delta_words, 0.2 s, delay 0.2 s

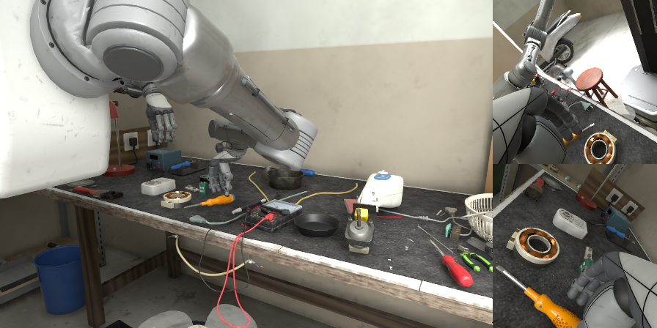R -84 340 1136, 0 100 0, -60 0 80, 42, tips 14 22 134, 25 80 135, 6 80 135, -12 80 132. L -287 178 1195, 1 100 0, -61 0 80, 42, tips 14 -22 134, 25 -80 135, 6 -80 135, -11 -80 131. Camera 389, 0 22 98, 100 1 0

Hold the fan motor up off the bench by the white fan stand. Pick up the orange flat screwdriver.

R up 15 tipaway 0 close 1t499499500i500500500m500500500r500500500 L tipaway 0 close 1t500500500i500500500m500500500r500500500
